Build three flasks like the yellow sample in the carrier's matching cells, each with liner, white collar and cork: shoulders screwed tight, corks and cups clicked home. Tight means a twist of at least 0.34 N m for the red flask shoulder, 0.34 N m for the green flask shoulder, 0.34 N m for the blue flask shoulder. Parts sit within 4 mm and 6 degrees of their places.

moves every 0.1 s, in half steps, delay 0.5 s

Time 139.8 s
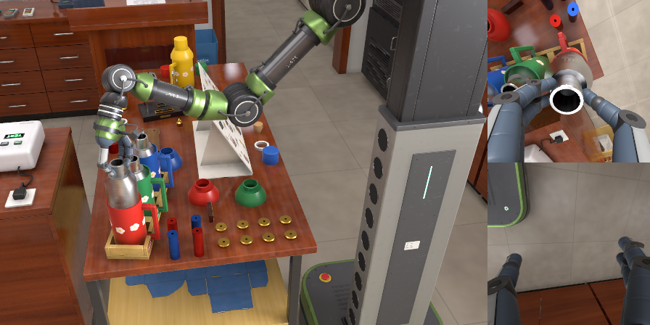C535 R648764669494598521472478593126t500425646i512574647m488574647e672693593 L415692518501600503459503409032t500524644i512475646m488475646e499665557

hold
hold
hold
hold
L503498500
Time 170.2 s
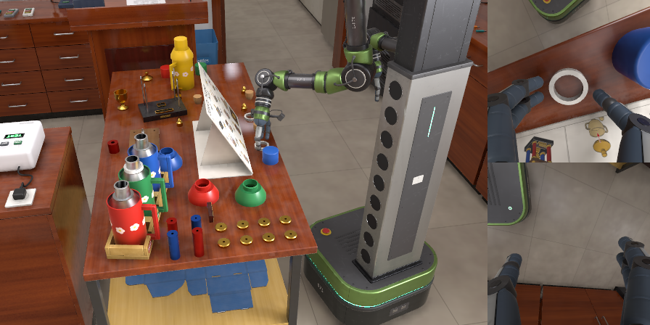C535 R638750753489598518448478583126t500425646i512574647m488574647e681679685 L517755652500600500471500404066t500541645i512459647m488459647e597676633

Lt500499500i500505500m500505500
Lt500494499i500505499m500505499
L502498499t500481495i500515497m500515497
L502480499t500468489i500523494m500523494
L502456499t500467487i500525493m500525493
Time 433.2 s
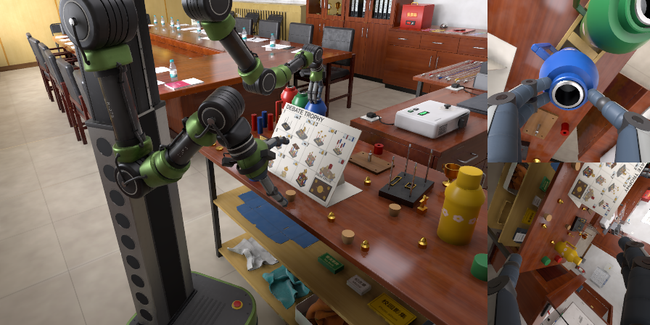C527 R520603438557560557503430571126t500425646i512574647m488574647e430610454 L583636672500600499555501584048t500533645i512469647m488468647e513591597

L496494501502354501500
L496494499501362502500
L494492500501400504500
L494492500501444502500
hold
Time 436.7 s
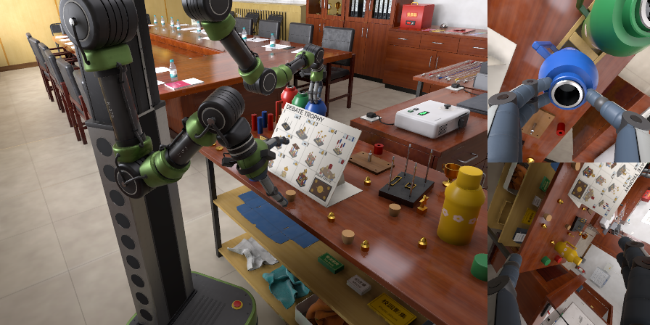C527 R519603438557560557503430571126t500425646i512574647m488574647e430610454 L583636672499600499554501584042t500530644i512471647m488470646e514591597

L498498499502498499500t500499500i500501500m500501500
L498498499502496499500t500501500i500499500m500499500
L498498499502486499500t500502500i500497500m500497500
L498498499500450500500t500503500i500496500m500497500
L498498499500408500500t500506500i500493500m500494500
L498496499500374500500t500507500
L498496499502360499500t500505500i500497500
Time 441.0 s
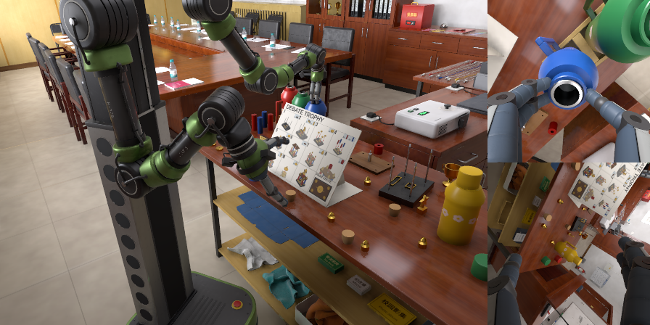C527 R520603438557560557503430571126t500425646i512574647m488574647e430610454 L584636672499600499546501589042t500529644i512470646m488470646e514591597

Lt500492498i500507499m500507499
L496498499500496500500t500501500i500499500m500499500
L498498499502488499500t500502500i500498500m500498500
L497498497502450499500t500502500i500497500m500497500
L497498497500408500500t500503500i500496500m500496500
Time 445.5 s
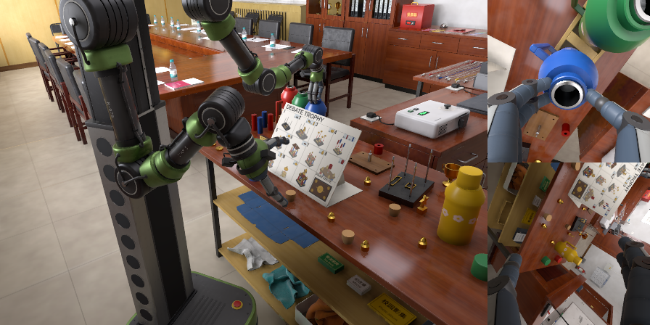C527 R520603438557560557503430571126t500425646i512574647m488574647e430610454 L584637672500600500557500582043t500530644i512470646m488470646e513591597

L498498499500456500500t500502499i500496500m500496500
L498498499500420500500t500505500i500494500m500494500
L496496499500390500500t500506500
L498496499502378499500t500504501
L496496501502374501500t500501501
L498496501502372501500
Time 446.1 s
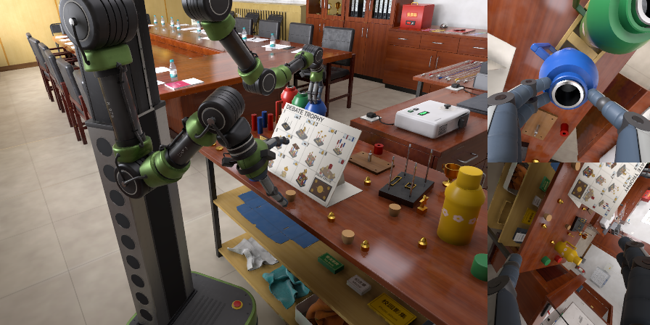C527 R520603438557560557503430571126t500425646i512574647m488574647e430610454 L583636672499600500555501584048t500533645i512468646m488469647e513591597

L496494501502372501500
L498494501502378501500
L496494499501412502500
hold
hold
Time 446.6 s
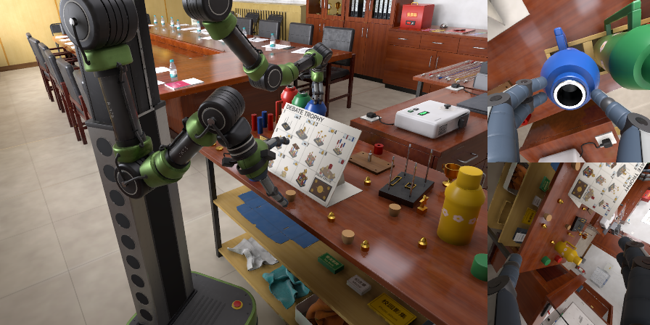C527 R520603438557560557503430571126t500425646i512574647m488574647e430610454 L583637672500600499489501599059t500539645i512463646m488463647e520586598

L498496499500496500500
hold
hold
hold
L498498499500498500500t500495500i500505500m500505500
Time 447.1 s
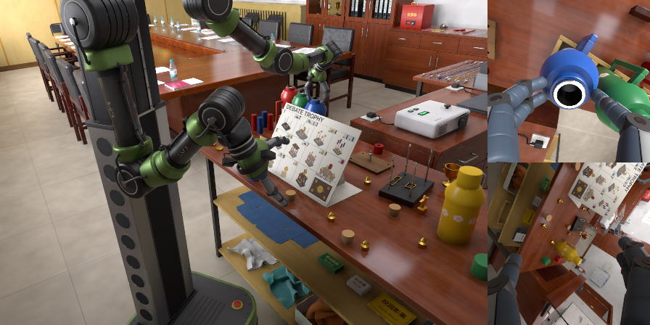C527 R520603438557560557503430571126t500425646i512574647m488574647e430610454 L583636672500600500425500567059t500538646i512463646m488463646e530573605

L498498499500496500500
L498498499500494500500t500495500i500505500m500505500
L498498499501494498500t500495500i500505500m500505500
L498496501501494498500t500499500i500505500m500505500
Li500505500m500505500
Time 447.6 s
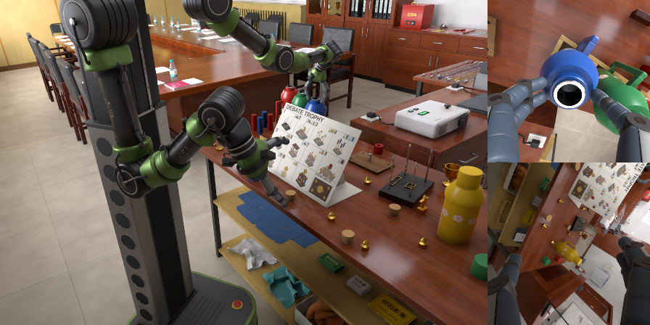C527 R520603438557560557503430571126t500425646i512574647m488574647e430610454 L583636672500600500424500565059t500538646i512463646m488463646e530573606

L498498499500498500500t500498500i500501500m500501500
L498500499500508500500t500485496i500508498m500508498
L498500499500542500500t500473491i500517495m500518495
L498500499500580500500t500465486i500525492m500525492
L498498499500610500500t500468487m500525492
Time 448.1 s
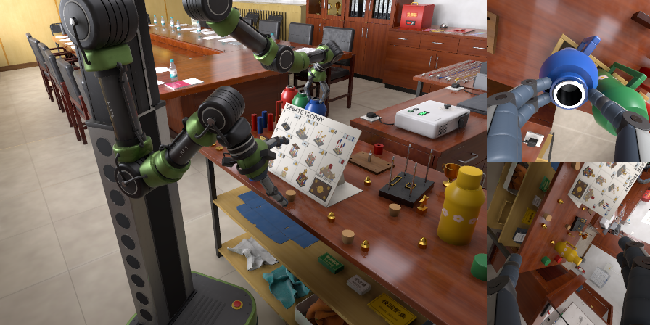C527 R520603438557560557503430571126t500425646i512574647m488574647e430610454 L583636672500600500422500562047t500534646i512470647m488470647e531572606

L498498499500624500500t500468487i500527491m500527491
L496498499502628499500
L496498499502624499500t500469488
L496498499504590499500
hold
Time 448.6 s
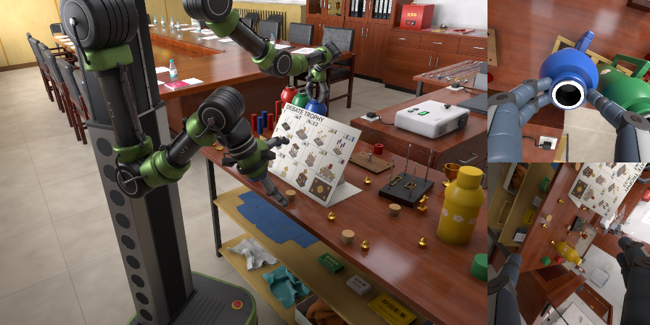C527 R520603438557560557503430571126t500425646i512574647m488574647e430610454 L584637672500600499440501580043t500530644i512470646m488471646e529576604

L498498499502522499500
Li500529491m500523493
L498498501
hold
Lt500484495i500515496m500512497
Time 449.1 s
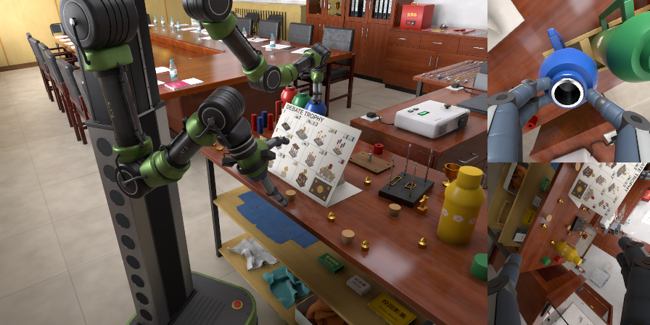C527 R520603438556560557503430571126t500425646i512574647m488574647e430610454 L583637672500600499513501599042t500530644i512469646m488472646e518588598

L496498499500498500500t500501500i500501500m500501500
Lt500502500i500499500m500499500
L496498499500496500500t500502500i500498500m500497500
L498498499499484498500t500502500i500496500m500496500
L498498499499462498500t500505500i500494500m500491500
L498496499502442499500t500507501i500495500m500491500
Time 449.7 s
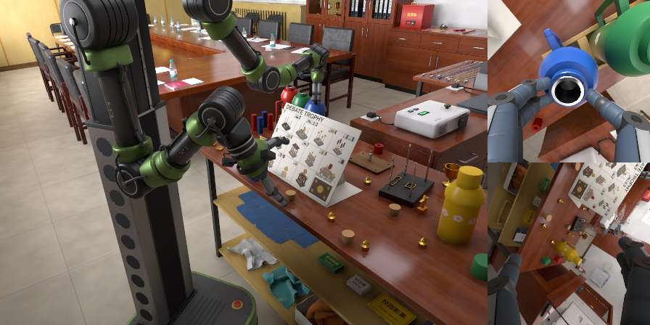C527 R520603438557560557503430571126t500425646i512574647m488574647e430610454 L584637672500600500518500598042t500530644i512469646m488473646e517589597

L498496499502432499500t500506501i500498500
L498496499502440501500t500502501m500497500
L498496501500460500500
Lm500501500
hold
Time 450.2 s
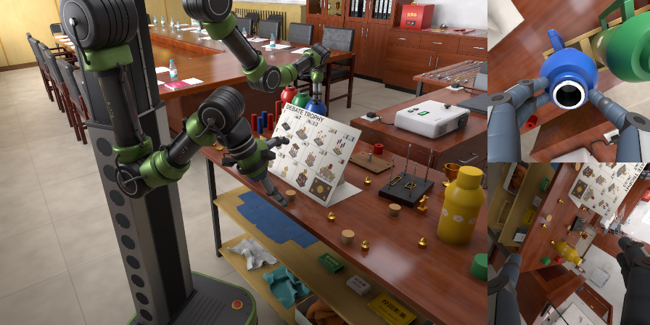C527 R520603438557560557503430571126t500425646i512574647m488574647e430610454 L583637672500600499505501600054t500536644i512464647m488466646e518588597

L496496499500500500500
hold
hold
L498498499500498500500t500496500i500504500m500504500
L497498497500496500500t500495500i500505500m500505500
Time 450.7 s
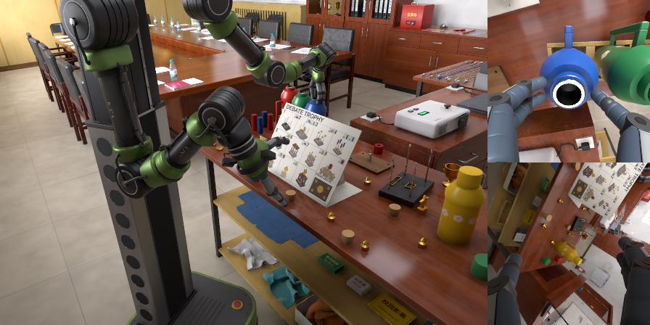C527 R520603438557560557503430571126t500425646i512574647m488574647e430610454 L583636673500600500474500596060t500539646i512463647m488462646e522584599

L497498497500494500500t500495500i500505500
L495498497500494500500t500495500i500505500m500505500
L496498499500494500500t500495500i500505500m500505500
Lt500500499i500505500
Lt500501500i500501500m500499500
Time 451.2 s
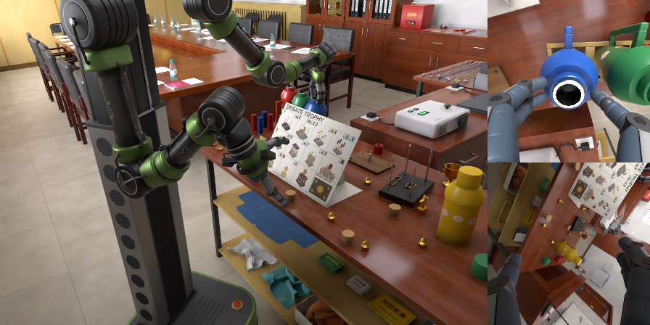C527 R520603438557560557503430571126t500425646i512574647m488574647e430610454 L583636672500600500473500596056t500537646i512464647m488464646e522584599

L498500499500508500500t500487497i500508498m500508498
L498500499500540500500t500473492i500517495m500517496
L498500499500572500500t500465486i500525492m500525492
L498498499500568500500t500467487
L499498498502546499500i500525492m500526492
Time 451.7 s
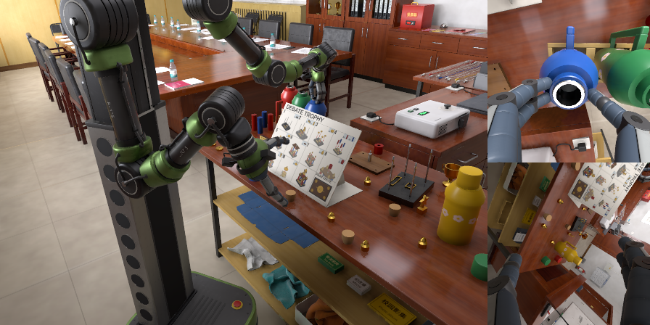C527 R520603438557560557503430571126t500425646i512574647m488574647e430610454 L583636672500600500470500595047t500534645i512470647m488469646e523584599

hold
hold
hold
hold
L498498499500520500500
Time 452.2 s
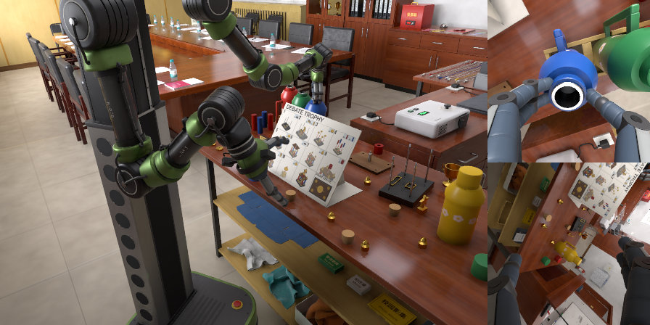C527 R519603438557560557503430571126t500425646i512574647m488574647e430610454 L583637672500600500499500600042t500530644i512471646m488470646e519587598

L498498499500532500500
L498498499500532500500
hold
hold
hold
hold
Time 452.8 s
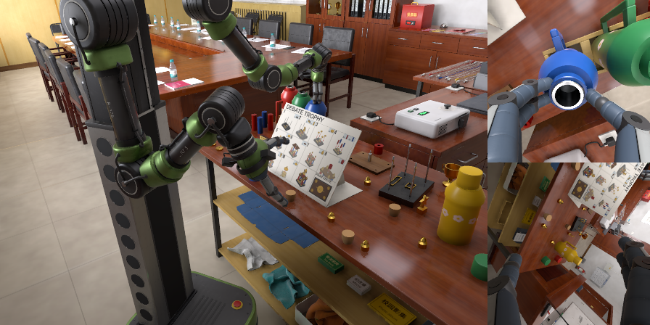C527 R520603438557560557503430571126t500425646i512574647m488574647e430610454 L583637672500600500504500600042t500530644i512471646m488471646e518588597

L496496499t500483495i500515496m500512497
L496496499500504500500t500501500i500501500m500500501
L496494499500500500500t500502500i500499500m500498500
L497490497t500503500i500498500m500497500
L496470487t500503500i500497500m500496500
L497448468500506500500t500507500i500492500m500491500
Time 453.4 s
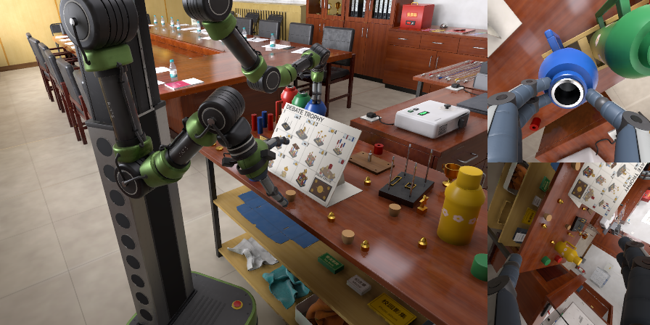C527 R520603438557560557503430571126t500425646i512574647m488574647e430610454 L583637672500600500516500599043t500530644i512470646m488472646e517589597

L493442431500512500500t500514500i500488500m500487500
L488448395500518500500t500511501i500490500
L483458372500522500500t500506501
L481460362500522500500
L478460361500522500500
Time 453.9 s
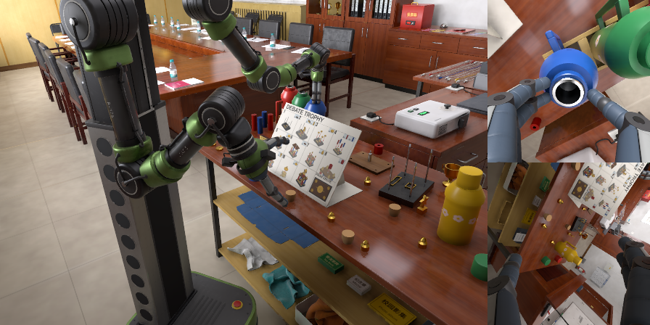C527 R520603438557560557503430571126t500425646i512574647m488574647e430610454 L583635672499600500516500599050t500534645i512467647m488468646e517589597

L474458362498522501500
L471458365498522501500
L469456365498520501500
L467458364498520501500
L464460363498520501500
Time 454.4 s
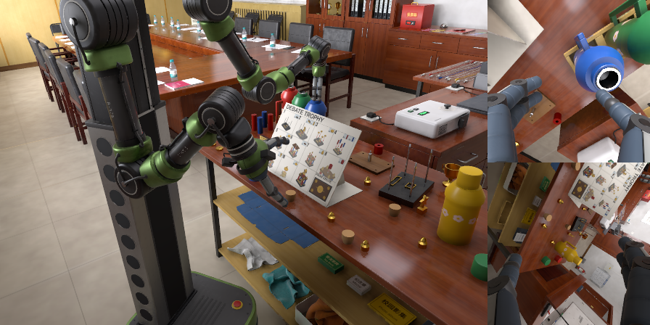C527 R520603438557560557503430571126t500425646i512574647m488574647e430610454 L581625653500600501527499596073t500546646i512456647m488456646e511597586

L464464361498522501500
L464470361498524501500
L465480360498526501500
L467490360498528501500
L471500358498528501500
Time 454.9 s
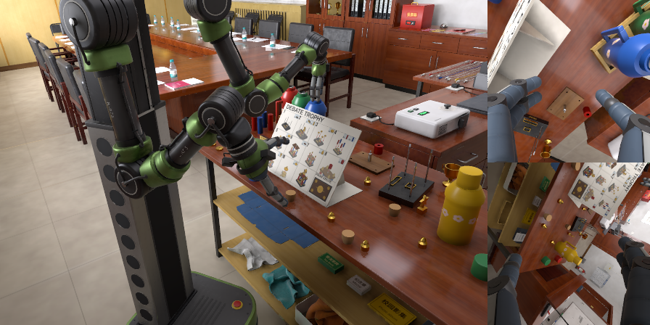C527 R520603438557560557503430571126t500425646i512574647m488574647e430610454 L576617625500600501541499591073t500546646i512456647m488456646e502604573

L475508357498528501500
L479518356498528501500
L483526357498530501500
L488534360498530501500
L491540361498530501500
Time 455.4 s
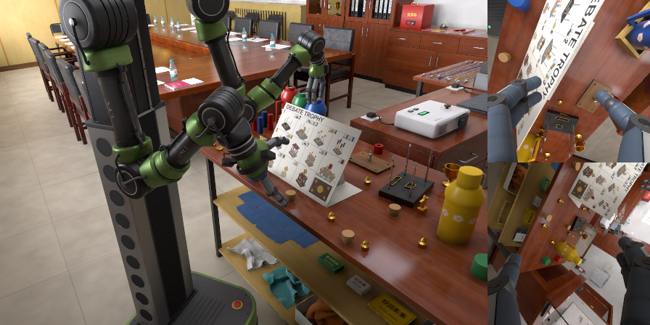C527 R520603438557560557503430571126t500425646i512574647m488574647e430610454 L569612597500600501556499583073t500546646i512456647m488456646e493608563

L495548362498530501500
L498552363498530501500
L501558366498530501500
L503560368498530501500
L508564369498528501500
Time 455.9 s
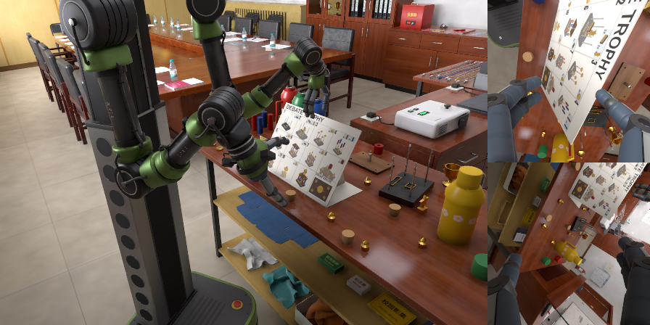C527 R519603438557560557503430571126t500425646i512574647m488574647e430610454 L565615568500600501572499570073t500546646i512456647m488456646e482610557

L510568370498528499500
L513570371498526499500
L514574375498526499500
L516576377498526501500
L519578378498526501500
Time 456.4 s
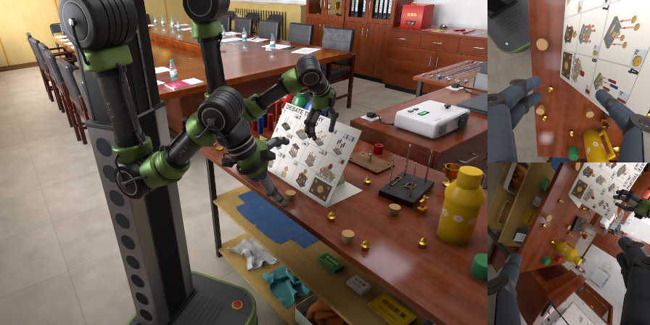C527 R519603438557560557503430571126t500425646i512574647m488574647e430610454 L565626541500600501585500553073t500546646i512456647m488456646e477610556

L521580379498524499500
L522582381498524499500
L523588385498522499500
L524590389498522499500
L526596395498520499500
